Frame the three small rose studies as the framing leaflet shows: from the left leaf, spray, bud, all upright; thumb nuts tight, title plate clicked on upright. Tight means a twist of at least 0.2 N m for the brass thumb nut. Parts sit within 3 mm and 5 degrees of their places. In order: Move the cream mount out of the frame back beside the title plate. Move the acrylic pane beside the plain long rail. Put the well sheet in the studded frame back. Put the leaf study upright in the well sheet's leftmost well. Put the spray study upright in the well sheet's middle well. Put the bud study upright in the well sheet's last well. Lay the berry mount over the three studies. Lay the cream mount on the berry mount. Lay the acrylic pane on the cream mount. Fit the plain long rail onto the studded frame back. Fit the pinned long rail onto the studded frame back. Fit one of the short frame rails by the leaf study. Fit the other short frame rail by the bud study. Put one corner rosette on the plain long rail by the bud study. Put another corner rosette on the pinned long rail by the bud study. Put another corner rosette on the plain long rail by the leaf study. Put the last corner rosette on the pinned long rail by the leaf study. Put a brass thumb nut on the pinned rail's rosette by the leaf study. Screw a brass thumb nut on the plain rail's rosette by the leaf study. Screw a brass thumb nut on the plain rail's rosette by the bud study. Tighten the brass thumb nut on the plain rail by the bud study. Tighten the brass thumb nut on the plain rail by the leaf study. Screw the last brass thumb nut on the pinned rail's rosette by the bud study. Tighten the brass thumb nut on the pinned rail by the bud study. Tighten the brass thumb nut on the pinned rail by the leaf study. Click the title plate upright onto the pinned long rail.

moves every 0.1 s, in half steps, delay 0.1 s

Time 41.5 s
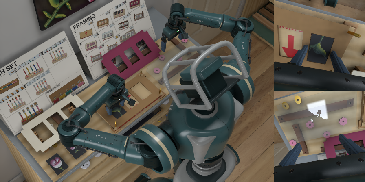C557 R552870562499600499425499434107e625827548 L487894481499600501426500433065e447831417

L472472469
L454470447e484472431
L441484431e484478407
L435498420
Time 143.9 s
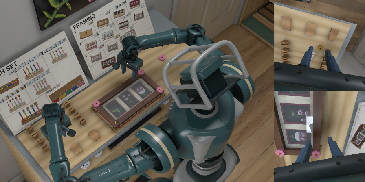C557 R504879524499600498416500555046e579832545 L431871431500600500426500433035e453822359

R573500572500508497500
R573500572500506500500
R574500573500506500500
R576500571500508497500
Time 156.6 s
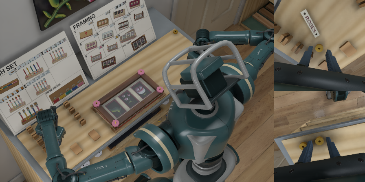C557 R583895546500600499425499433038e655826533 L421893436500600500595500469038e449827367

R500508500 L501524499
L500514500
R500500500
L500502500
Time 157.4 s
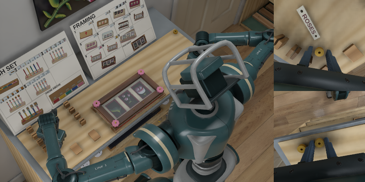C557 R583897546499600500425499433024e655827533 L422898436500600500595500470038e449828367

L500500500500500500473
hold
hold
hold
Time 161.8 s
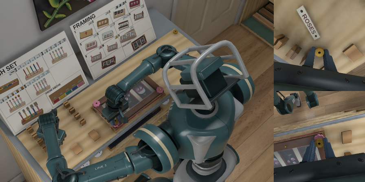C557 R486884460500600498425499433023e540834513 L422898436500600500595500470024e449828367

hold
hold
R500500500500500500511 L500462500
L501426501e500474494
L509416508500492500500e499474501
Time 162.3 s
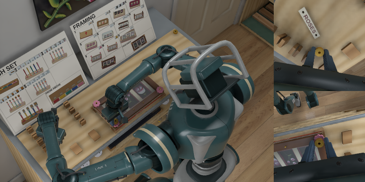C557 R486884460500600498425499433034e540834513 L421890436499600500595501470024e449826366

R501496501500500500504 L518430519499478499500
R512472511 L525454529499450499500
R528450526 L530476535500422500500
R552460547e538490556 L537490542500408500500
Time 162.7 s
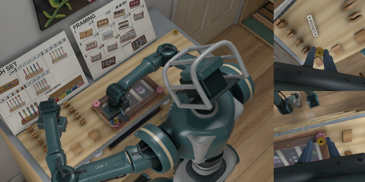C557 R489878462500600498425499433038e542831516 L426879442500600500600500504024e448823370

R571486567e559510572 L540498545500404500500
R580500575 L542500549500404500500
R583500575 L542502549500406500500
R583500575 L543502547501406501500
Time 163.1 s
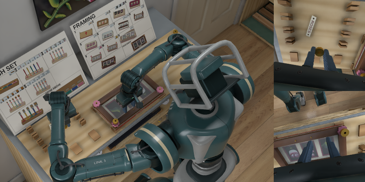C557 R505876477499600498425498433038e556833532 L435879452500600499573501568024e446824377

R583502575 L543500547501404501500e491498543
R583502575 L542500549501404499500e492496544
R583502575 L542500549501404499500e494500546
R583500575 L543502547500404500500e494498551
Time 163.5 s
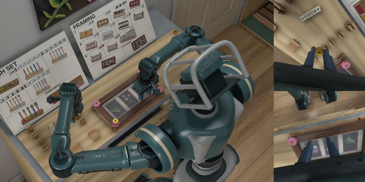C557 R523877493499600498425498433038e577834545 L445879462500600500511500599024e444824387

R583500575 L543502547500404500500e497500551
R581500574 L542500549500404500500
R581500574 L540500548500404500500
R581502574 L542504546500406500500
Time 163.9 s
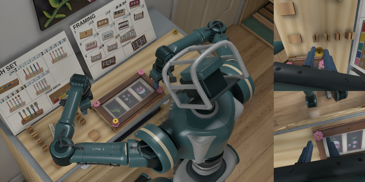C557 R540876510499600498425498433038e603833550 L454880473500600499444501583024e443824398

R581502574 L543506547500414500500
R581500574 L543512550500446500500
R581500574 L540516548
R581500574 L527512530
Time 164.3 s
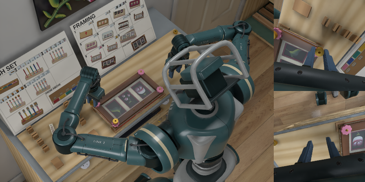C557 R558877526499600499425498433038e630830546 L463882483500600499416501554024e445826410

R581500574
R580500573
R580500573
R580500575 L500500500500498500500
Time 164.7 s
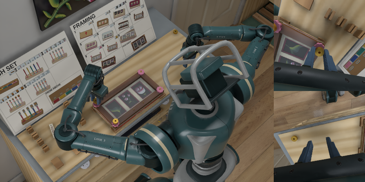C557 R575877542499600499425498433038e650826536 L464883484500600499416500554024e445826412

R580504573
R565522559
R547544543
R527562524
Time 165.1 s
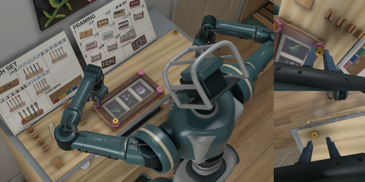C557 R590881554499600499425499433038e660823529 L464883484500600499415500553024e445826412

R509566508
R500542500
R499514499
R500500500500502500500
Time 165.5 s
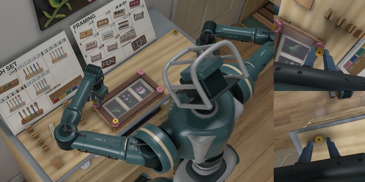C557 R591890556499600499425499433038e660823529 L464883484500600499415500553024e445826412

hold
R500502500
R500518500 L501504501
R500534500 L503510503
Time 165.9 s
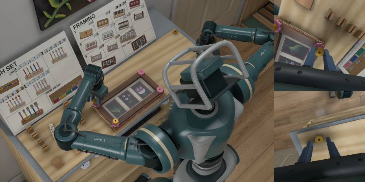C557 R591892556499600499425499434038e660824529 L464883484500600499415500553024e445826412

R501530501 L503514503
R500518500 L501512501
R500508500501498501500 L500506500
hold
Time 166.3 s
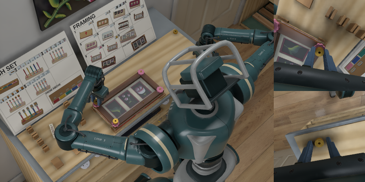C557 R591896556499600499425499434038e659824529 L465885485500600499415501553024e445827412

hold
hold
R500500500500500500473
hold
hold
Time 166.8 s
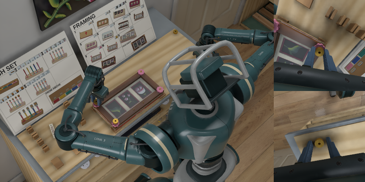C557 R591896556499600500425499433030e659824529 L465885485500600499415500553024e445827412

hold
hold
hold
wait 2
R500462500
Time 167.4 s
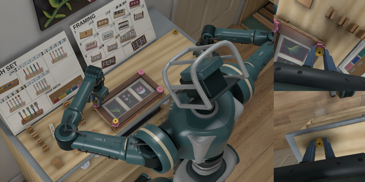C557 R591896556499600500425499433023e659824529 L465885485500600499415501553024e445827412

R497426500
R483414495500496500500
R466426490499490499500
R437452480501478499500
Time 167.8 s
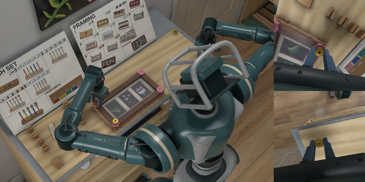C557 R587880555499600499428499431023e658824530 L465885485500600499415500553024e445827412

R412480472500466500500e435520554
R399496468500462500500e421518558
R399500468500462500500
R398502467500462500500
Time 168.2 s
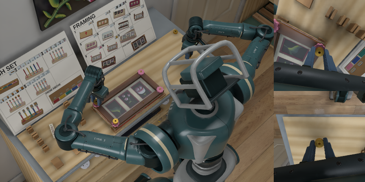C557 R567878548500600499448499414023e642828542 L465885485500600499415500553024e445827412

R398502467501462501500
R399502468501464501500
R401502466499464501500
R399500468499462501500
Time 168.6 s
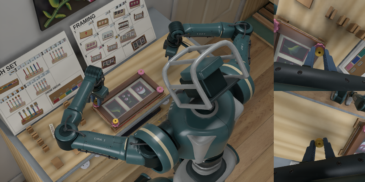C557 R545878541500600499474499404023e619832549 L465885485500600499415500553024e445827412

R399500468501462501500
R399502468501464501500
R402506468500466500500
R415512471499480501500
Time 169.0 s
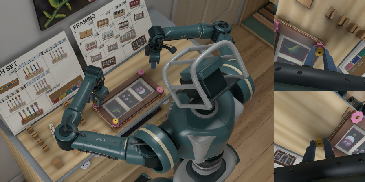C557 R524879534500600499501499400023e596834549 L465885485500600499415501553024e445827412

R434516478500492503500
R464512489
hold
R500500500
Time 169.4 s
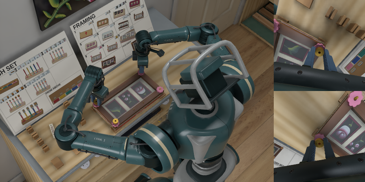C557 R515881531499600499505499400023e588835548 L465885485500600499415500553024e445827412

hold
R500502500
R500506500
R500510500499500499500
R500512500
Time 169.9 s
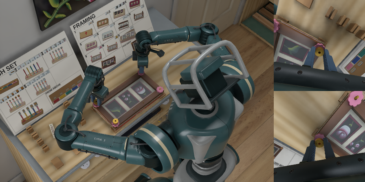C557 R515882531499600499504499400023e588835548 L465885485500600499415500553024e445827412

R500512500
R500508500
hold
R500502500
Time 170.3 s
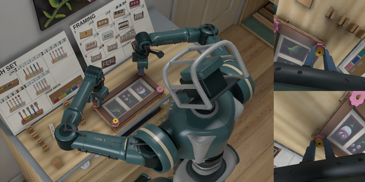C557 R515884531500600498504498400023e588836547 L465885485500600499415500553024e445827412

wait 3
R500502500500508500500 L500500500500508500500
R500502500500546500500 L500500500500546500500
R500502500500588500500e500500500 L500500500501588501500
R500502500500608500500 L500500500501608501500
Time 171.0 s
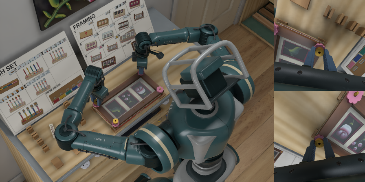C557 R515884531499600499482498402023e588836547 L465885485500600499430500571024e445827412

R500502500499612499500 L500500500500612500500e498492496
R499502499499614499500 L500500500500612500500
R499502499499614499500 L500500500501612501500
R499502499500612500500 L500500500501614501500
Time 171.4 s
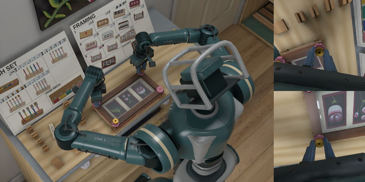C557 R515884531499600498415499448023e588838547 L465885484499600500504500600024e445826412

R499502499500612500500 L500500500501614501500
R499502499500612500500 L499500501500612500500
R499502499500612500500 L499500501500612500500e500494500
R499502499497612500500 L499500501501612501500
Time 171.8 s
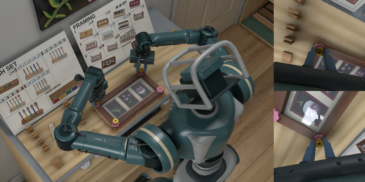C557 R515884531499600499404499528023e588840547 L465885484500600500577500564024e445826411

R499502499497614500500 L500500503501614501500
R497502500500614500500 L500500503500614500500
R497502500500612500500 L500500503500612500500
R497502500499612499500 L500500503500612500500
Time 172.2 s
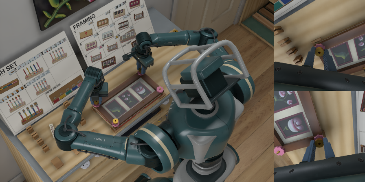C557 R515884531499600499456500590023e588842546 L465885484500600501599500485024e445826411

R497502500497612500500 L501500501500614500500e500494503
R497502500499612501500e500504500 L501500501501614501500
R497502500500614500500e500492503 L501500501500614500500
R497502500500614500500 L501500501500612500500
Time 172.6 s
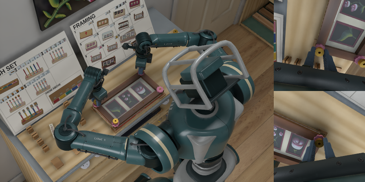C557 R515884531499600499537501593023e587843546 L464885484501600501555500417024e445825411

R499502501499612501500 L501500501500612500500
R499502501500612500500e500500500 L501500501500614500500
R499502501500614500500e500490503 L501500501500614500500
R500502500500614500500 L501500501500614500500
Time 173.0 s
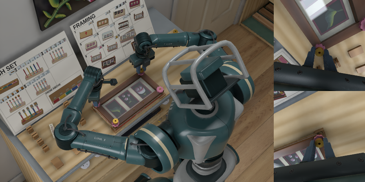C557 R515884531499600500594501535023e587842546 L464885485501600500475500403024e445825412

R500502500500612500500 L501500501500612500500
R500502500500612500500e500500500 L501500501500612500500
R500502500499612499500e500490503 L501500501501614501500
R500502500497614500500 L501500501501614501500
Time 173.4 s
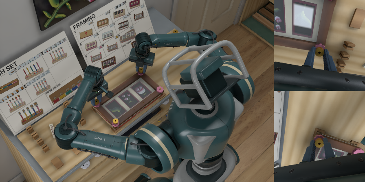C557 R515884531500600500589500454023e587842546 L464885485501600499412500453024e445825412

R500502500500606500500 L500500500500606500500
R500500500500566500500 L500500500500566500500
R500500500500524500500 L500500500500524500500
hold
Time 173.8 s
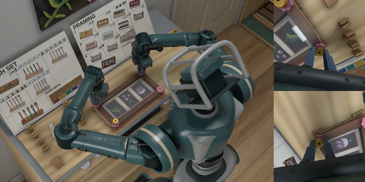C557 R515884531500600499546500411023e587844545 L465885485500600500401500512024e445825412

hold
R500502500500500500510 L500500500500500500510
R500502500500500500508 L500500500500500500508
hold
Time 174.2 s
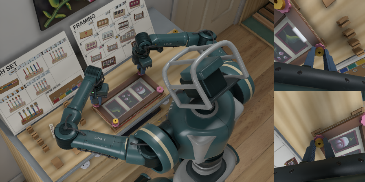C557 R515884531500600499546499411029e587844545 L465885485500600500401500513030e445825412

hold
R500498500500492500500 L500500500500492500500e500490503
R500498500500454500500 L500500500500454500500e500492500
R500500500500412500500 L500500500500412500500
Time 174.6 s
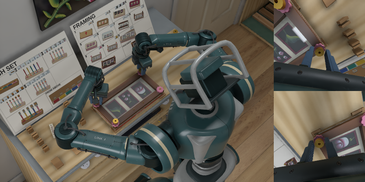C557 R515884531500600499551499414031e587843546 L465885485500600500400500507032e445824412

R500500500500392500500 L500500500500392500500
R500500500500388500500 L500500500499388499500
R500500500500388500500 L500500500499386499500
R499500501500388500500 L500500500500386500500
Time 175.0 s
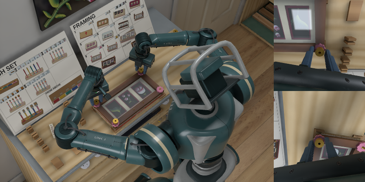C557 R515884531500600499597500476031e587841546 L465885485501600499425500434032e445825412

R499500501501388501500 L500502500500388500500
R500500500501386501500 L500502500500388500500e500498500
R500500500500386500500 L500500500500386500500
R500500500500388500500 L500498500500386500500
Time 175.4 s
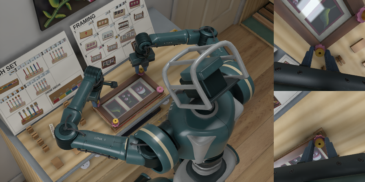C557 R515884531499600500583501556031e588838547 L465886485501600500499500400032e445825412

R500500500500388500500 L500500497500388500500
R500500500500388500500 L500500500500388500500
R500500500500388500500 L500500500500386500500
R500500500499388501500 L500500500500386500500e500498500
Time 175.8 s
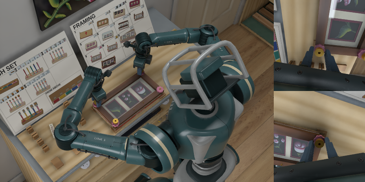C557 R515884531499600499514501599031e588837547 L465885485501600500574500433032e445826411

R500500500499388501500 L500500500500388500500
R500500500500386500500 L500500500500388500500
R500500500501386501500 L500500500500388500500
R499500499501388501500 L500500500500386500500
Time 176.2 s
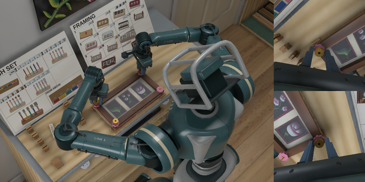C557 R515884531499600498436501577031e588835548 L465885485500600501600500510032e445826411

R501500499500388500500 L500500500500386500500e500500500
R500500500500388500500 L500500500500388500500
R500500500500388500500 L501500501500388500500
R500500500500388500500 L501500501500386500500
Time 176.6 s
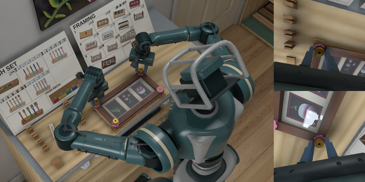C557 R515884531499600498400499505031e588833548 L465885485500600500560500580032e445826412

R500500500500386500500 L500500500500386500500e500496503
R500500500500386500500 L499500499500388500500
R501500499500388500500 L500500500500388500500
R500500500501388501500 L500500500500386500500
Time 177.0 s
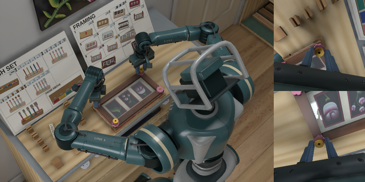C557 R515884531500600498430498429031e588833548 L465885485499600500480500598032e445826412

R500500500501388501500 L500500500500386500500
R501500501500394500500 L500500500500396500500
R501500501500434500500 L500502500500434500500
R500500500500476500500
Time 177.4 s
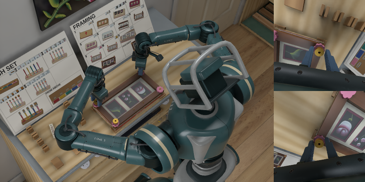C557 R515884531500600499500499400031e588832548 L465885485499600499417500556032e445827412

L500500500
R500500500
R500500500500500500481 L500498500500500500481
hold
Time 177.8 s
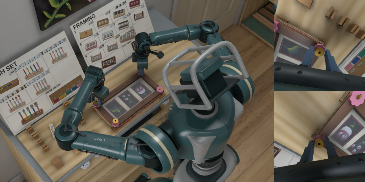C557 R515884531500600499504499400031e588832548 L465886485499600499415500552032e445827412

R500500500 L500500500
hold
R500500500500508500500 L500500500500508500500
R500500500500548500500 L500500500500546500500
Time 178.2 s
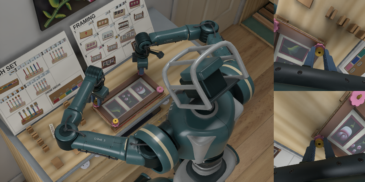C557 R515884531500600499504499400023e588832548 L465885485499600499415500553024e445827412

R500500500500588500500 L500500500500588500500
R500500500500608500500e500498500 L500500500500608500500e500492497
R500500500499612499500 L500500500500612500500
R500500500499612499500 L500500500500614500500
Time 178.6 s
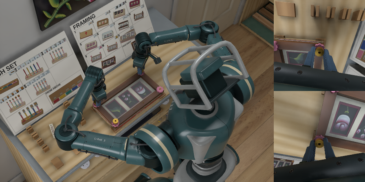C557 R515884531499600499443499418023e588832548 L465885485499600500463500593023e445826412

R500500500500612500500 L500500500500614500500
R500500500500612500500 L500502500500612500500
R500500500500612500500 L500502500500612500500
R500500500500614500500 L500500500500614500500e500494500
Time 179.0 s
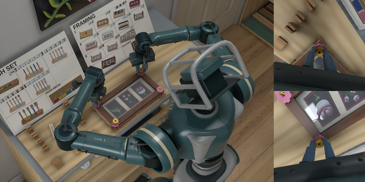C557 R515884531499600498401499486023e588833548 L465885484500600501544500590023e445827411

R499500501500614500500 L499500501500614500500
R499500501500612500500 L499500501500614500500
R499500501500612500500 L499500501501612501500
R499500501500612500500 L500500503501612501500
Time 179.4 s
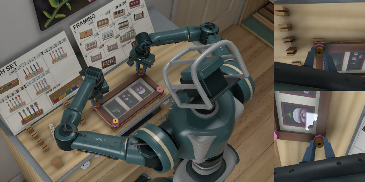C557 R515884531499600499423500564023e588835548 L465885484500600501596499527023e445826411

R499500501500612500500 L500502503501614501500
R500500500499614501500 L501500501500614500500e500494503
R500500500499614501500 L501500501500614500500
R500500500499612499500 L501500501501614501500
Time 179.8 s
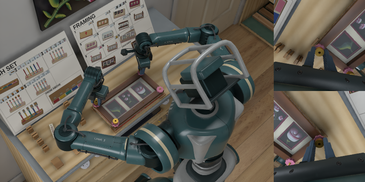C557 R515885531498600499496501600023e588837547 L464885484501600501585499447023e445825411

R500500500499612499500 L501500501501614501500
R500500500499612499500e496502499 L501500501500612500500
R500500500499612501500 L501500501500612500500
R500500500499612501500 L501500501500614500500e500492503
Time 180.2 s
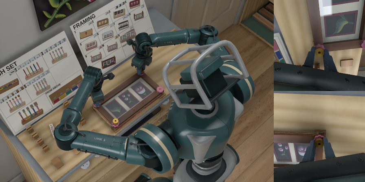C557 R515885531499600500571501570023e588838547 L464886484501600500517500401023e445825412

R500500500500612500500 L501500501500614500500
R500500500499614499500 L501500501500614500500
R500500500497614500500 L501500501500614500500
R500500500500612500500 L503500500500612500500
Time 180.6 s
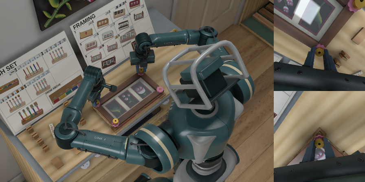C557 R515885531499600499600500494023e587841546 L464886485501600499438500422023e445825412

R500500500500612500500 L503500500500612500500
R499500499500612500500 L503500500500614500500
R499500499500604500500 L501500501500606500500e500492503
R499500499500566500500 L500500500500566500500
